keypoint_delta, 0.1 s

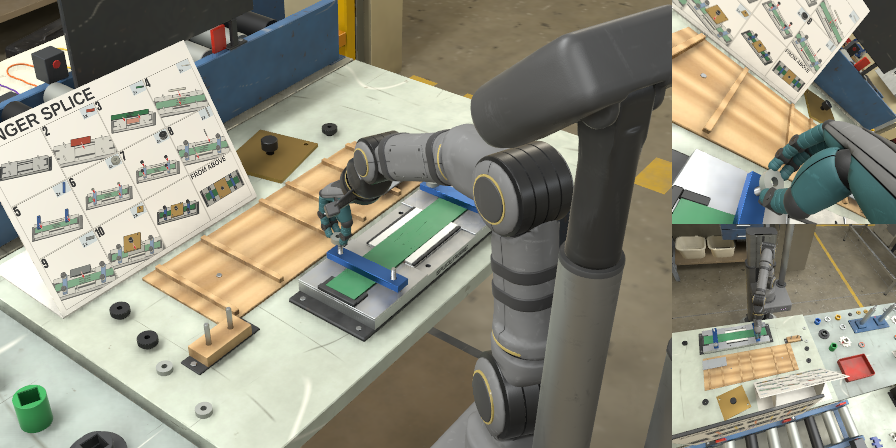R -18 874 1199, 0 100 0, -51 0 86, 17, tips 13 23 105, 21 52 105, 6 53 106. Base. Camera 953, -1 58 81, 100 2 0

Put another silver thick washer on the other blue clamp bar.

R501502500493499514509499487t500506499i499497500m500496498 B500500500
